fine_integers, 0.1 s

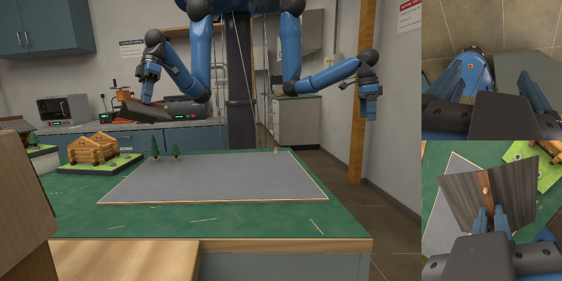R 374 -453 239, 31 -23 -92, -87 -46 -18, 13. L 352 406 110, 7 5 -100, 88 -47 4, 94. Base. Camera 1175 -316 271, -97 9 -23, 11 99 -7
37376,-45315,23878,25803,-16193,6100,1316,35172,40573,10974,-26848,-16157,-1331,9400,0,0,0

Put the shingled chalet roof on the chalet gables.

35164,-49868,22880,26409,-14069,5213,0,35166,40554,10960,-26843,-16154,-1334,9400,14,-14,-1
